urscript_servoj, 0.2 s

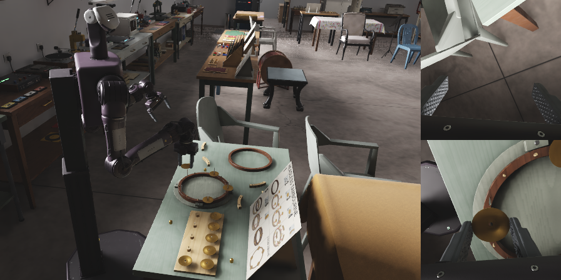R joints -6 8 -19 115 17 -108 134, 391 -152 107, 0 0 -100, 76 -65 0, 48. L joints -21 -6 16 137 -2 -87 -79, 399 320 194, 46 13 -88, -78 -41 -47, 110. Torso joints 827. Base. Camera -60 -1523 973, 35 82 -45, 93 -37 3
servoj([-0.1012, 0.1310, -0.3363, 2.0091, 0.3005, -1.8837, 2.3366]) # right
rq_move(144) # right
servoj([-0.3627, -0.1095, 0.2722, 2.3963, -0.0322, -1.5195, -1.3758]) # left
rq_move(0) # left
set_torso([0.827])
set_base([0.000, 0.000, 0.0000])

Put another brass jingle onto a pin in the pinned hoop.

servoj([-0.0777, 0.1200, -0.3540, 1.9673, 0.3016, -1.8659, 2.3480]) # right
rq_move(166) # right
servoj([-0.3615, -0.1094, 0.2724, 2.3952, -0.0322, -1.5198, -1.3760]) # left
set_base([0.000, 0.000, -0.0001])
